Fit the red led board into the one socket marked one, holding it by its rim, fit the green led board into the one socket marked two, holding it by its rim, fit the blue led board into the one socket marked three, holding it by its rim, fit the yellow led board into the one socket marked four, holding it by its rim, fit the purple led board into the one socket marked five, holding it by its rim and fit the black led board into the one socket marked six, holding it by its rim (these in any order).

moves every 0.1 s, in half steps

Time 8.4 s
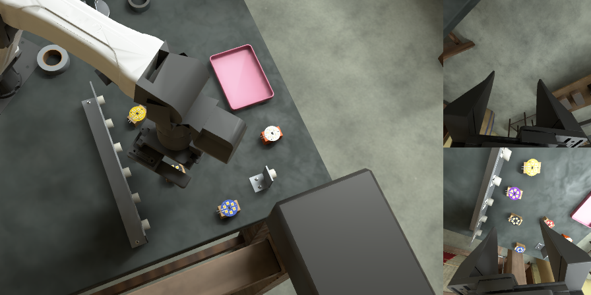C569 R487704328501600502548498588075 L556705456499600498546502589075

R500500500500500500497
R499504498499494504500
R497510495499486510494
R500514494497474516500
R503520488498464520495
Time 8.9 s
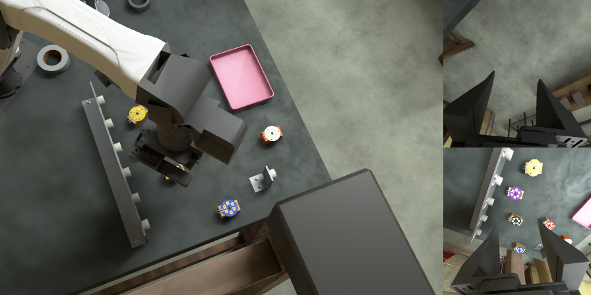C569 R487704327499600502544499590065 L556705456499600498546502589075

R508524488498454522500
R506524485498450522496
R505520483498448522500
R504518480498446520497
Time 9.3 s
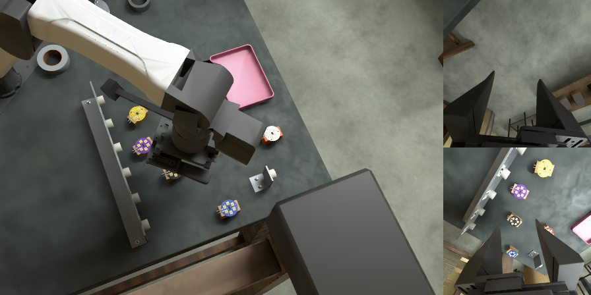C569 R489708326491600500526502597058 L556705456499600498546502589075

R506516481496446520500
R508518481496446520497
R509520482496444520500
R513520479496444520497
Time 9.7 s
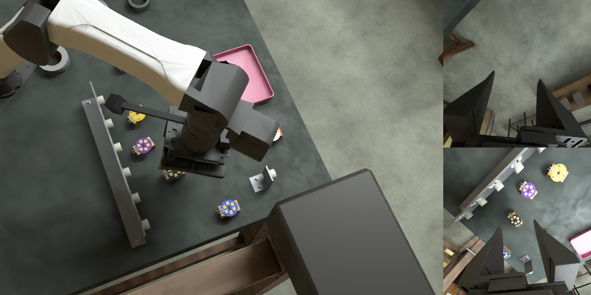C569 R491710324486599496504505600052 L556705456499600498546502589075

R516524475494444519500
R522526473493446517497
R522534475495446517500
R514542479496446520496
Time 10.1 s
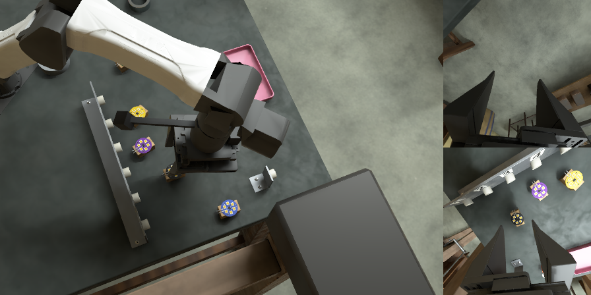C569 R493713322481598491482506598045 L556705456499600498546502589075

R511550483498450520500
R509554484497454516500
R508558488498462514500
R505562491498468514500
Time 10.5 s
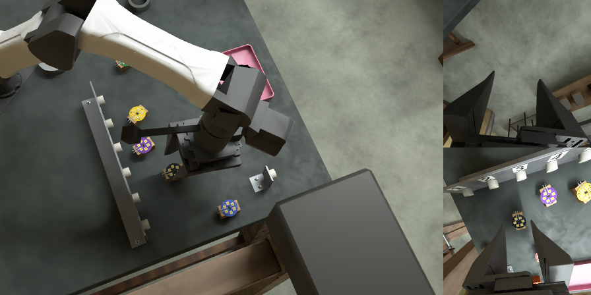C569 R494718321477596487464504593045 L556705456499600498546502589075

R506544493498480508500
R506514495499492502500
R503498497501500498500
R501494496
hold
R502494499
hold
R504516501
R506548502498500499500
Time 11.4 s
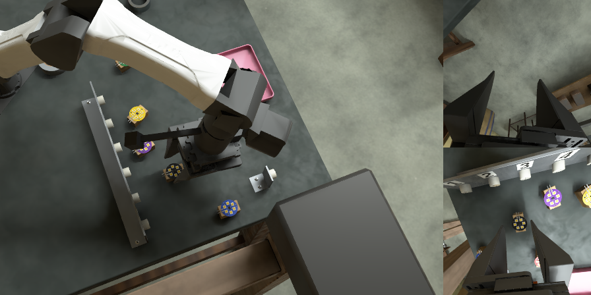C569 R494720320476596486461503592045 L556705456499600498546502589075

R505568506496500499500
R504578507
R503556505498502499500
R506520500499502496500
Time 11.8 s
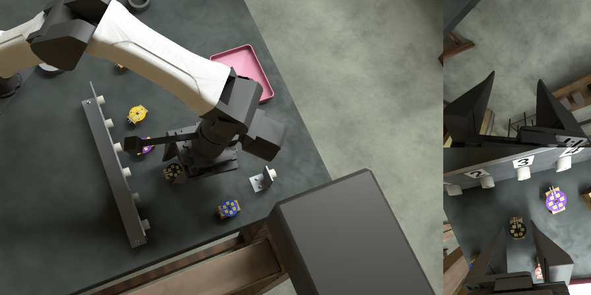C569 R493726321476596486461503592045 L556705456499600498546502589075

R507500498
hold
hold
R504498501501500498474
hold
